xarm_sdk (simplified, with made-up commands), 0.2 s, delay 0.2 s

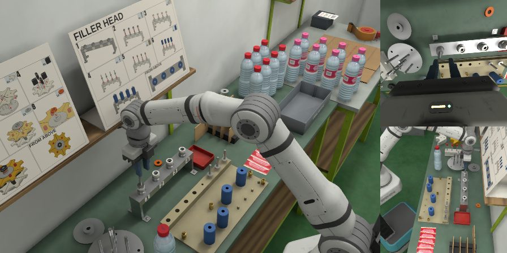R 509 -439 200, 0 0 -100, -79 -61 0, 25. Base. Camera 589 449 1084, -21 -75 -63, -96 27 -1
arm.set_servo_cartesian([508.7, -438.6, 199.5, -179.9, -0.1, -52.4])
arm.set_gripper_position(197)
base.move(0.0, 0.0, 0.0)

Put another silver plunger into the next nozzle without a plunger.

arm.set_servo_cartesian([413.7, -459.9, 185.3, -179.9, 0.0, -52.4])
base.move(0.1, 0.0, 0.0)
